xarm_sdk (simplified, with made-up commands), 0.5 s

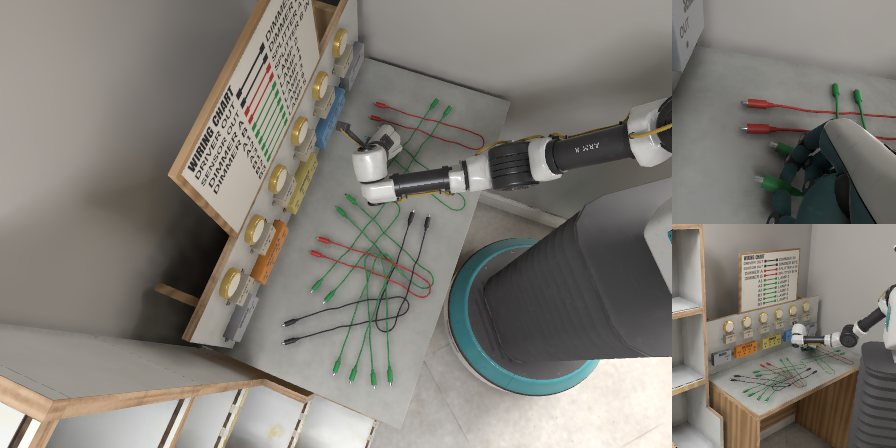R 441 -517 791, 18 -31 -93, -86 -51 0, 1, tips 18 35 106, 19 56 108, 6 45 63, -10 42 56, -22 42 51. Base. Camera 617 36 1985, -2 -29 -96, -97 25 -6
arm.set_servo_cartesian([441.2, -517.3, 790.8, -179.8, -20.9, -59.5])
arm.set_gripper_position(8)
arm.move_thumb(17.8, 34.6, 105.9)
arm.move_index(19.3, 56.1, 108.0)
arm.move_middle(6.4, 44.9, 62.7)
arm.move_ring(-9.8, 41.7, 56.3)
arm.move_little(-21.7, 41.5, 51.1)
base.move(0.0, 0.0, 0.0)

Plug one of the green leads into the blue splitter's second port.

arm.set_servo_cartesian([461.0, -545.8, 837.8, -171.3, -25.8, -47.2])
arm.set_gripper_position(0)
arm.move_thumb(17.9, 38.8, 103.7)
arm.move_index(19.3, 51.1, 105.0)
arm.move_middle(6.5, 44.9, 62.4)
arm.move_ring(-10.8, 43.7, 55.3)
arm.move_little(-21.1, 40.8, 51.8)
